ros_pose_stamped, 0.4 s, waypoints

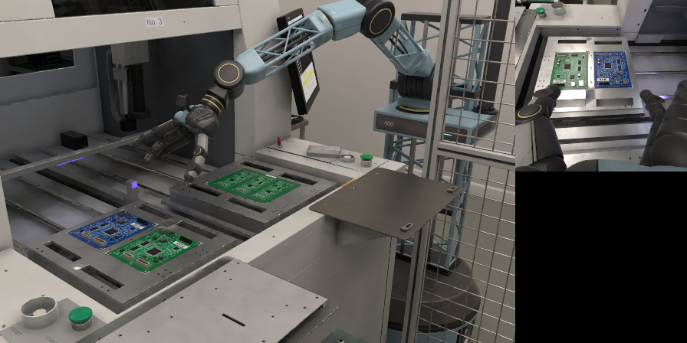R 1088 -210 1015, 75 -7 -66, -9 -100 0, 145, tips 0 -85 176, 30 125 157, 0 83 178, -30 122 159. Camera 1904 736 1472, -72 -59 -36, -63 78 0
pose: {position: {x: 1.0880, y: -0.2101, z: 1.0148}, orientation: {x: 0.911, y: -0.039, z: 0.410, w: 0.019}}
gripper: {position: 0.1447}
thumb: {thumb_x: 0.0000, thumb_y: -0.0852, thumb_z: 0.1757}
index: {index_x: 0.0303, index_y: 0.1250, index_z: 0.1567}
middle: {middle_x: 0.0000, middle_y: 0.0828, middle_z: 0.1781}
ring: {ring_x: -0.0303, ring_y: 0.1224, ring_z: 0.1591}

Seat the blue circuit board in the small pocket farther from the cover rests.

finished: true
